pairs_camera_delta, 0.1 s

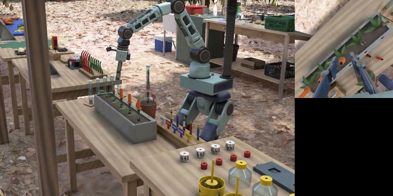R -175 -108 2188, -18 93 31, -2 -32 95, 40. Camera 1550, 1 -95 -31

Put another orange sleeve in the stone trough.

position x=-14 y=-22 z=+42 rotation rx=+0.0 ry=-3.0 rz=-5.3
